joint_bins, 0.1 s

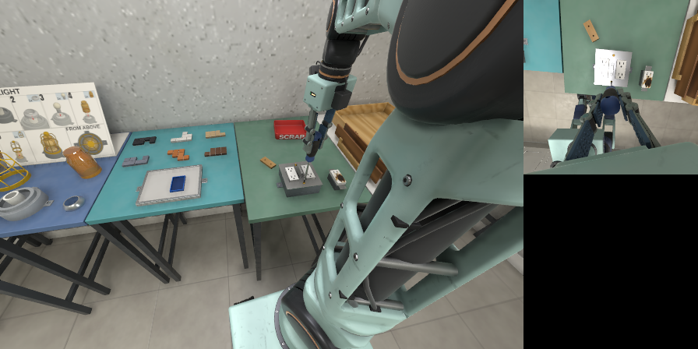R joints -24 -1 -47 103 1 76 -38, 387 -146 225, 4 1 -100, 26 -97 0, 31. Torso joints 261. Base. Camera -2 114 549, 68 -18 -71, -26 -97 0

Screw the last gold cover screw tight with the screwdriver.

130 129 129 127 129 130 82 2 128 128 128 128
